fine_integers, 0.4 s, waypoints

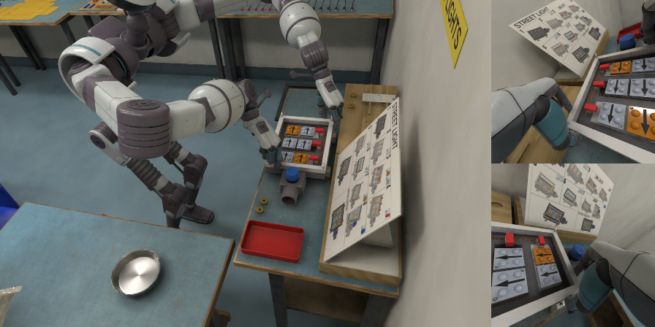R 636 -109 884, 2 -2 -100, 79 -61 3, 28, tips 18 25 153, 22 91 154, 9 54 84. L 777 147 884, 3 -2 -100, -80 60 -4, 26, tips 18 -25 152, 22 -90 154, 8 -54 85. Base. Camera 995 -906 1769, -35 61 -71, 91 39 -12
63570,-10854,88363,27912,13748,115,2767,1783,2465,15252,2181,9112,15413,864,5433,8435,77672,14671,88404,-13887,27940,-465,2614,1824,-2547,15248,2189,-9044,15416,847,-5358,8511,0,0,0

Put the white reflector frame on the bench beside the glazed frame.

63609,-10550,88980,27903,13796,181,1265,2461,4350,14932,2478,7054,15002,864,5436,7972,77538,14339,88969,-13818,28004,-544,1068,2400,-4345,14930,2481,-7063,15010,847,-5372,8086,-12,14,5
